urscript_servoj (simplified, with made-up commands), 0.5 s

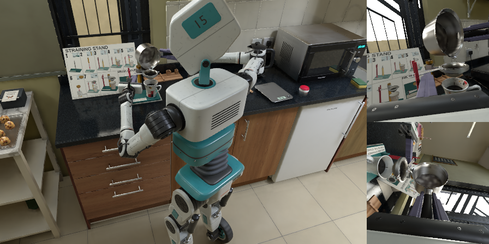R joints 92 71 -99 107 -114 -8 -68, 625 -212 1184, 78 62 0, -1 1 100, 26. L joints 35 9 -32 85 -120 23 -32, 673 -47 1069, 71 -70 2, -71 -71 0, 0. Torso joints 397. Base. Camera -581 708 1850, 58 -53 -62, -66 -75 3
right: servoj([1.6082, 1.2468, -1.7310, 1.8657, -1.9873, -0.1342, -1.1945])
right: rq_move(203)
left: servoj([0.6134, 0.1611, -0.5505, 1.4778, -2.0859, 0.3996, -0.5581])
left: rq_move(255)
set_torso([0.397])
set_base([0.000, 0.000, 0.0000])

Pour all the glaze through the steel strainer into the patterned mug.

right: servoj([1.5063, 1.2577, -1.6394, 1.8761, -1.9279, -0.1645, -1.3095])
right: rq_move(253)
left: servoj([0.6220, 0.1463, -0.5198, 1.5151, -2.2267, 0.5114, -0.4298])
set_base([0.000, 0.000, 0.0003])
